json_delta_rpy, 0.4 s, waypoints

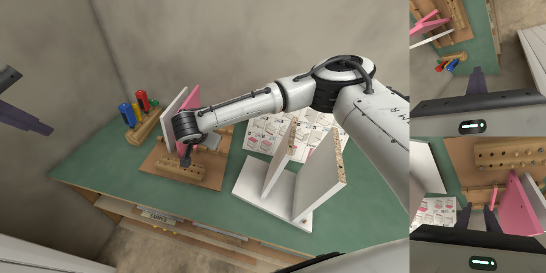R 550 -142 172, 53 -36 -77, 67 74 12, 36. L 487 261 372, 48 2 -88, -69 62 -36, 0. Base. Head -15 43. Camera 150 -21 588, 70 -19 -69, -26 -97 0

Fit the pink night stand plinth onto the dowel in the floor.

{"right": {"position": {"x": 61.6, "y": 52.3, "z": -99.3}, "rotation": {"roll": -11.1, "pitch": -3.8, "yaw": 11.1}}, "left": {"position": {"x": 0.0, "y": -0.3, "z": 0.1}}}
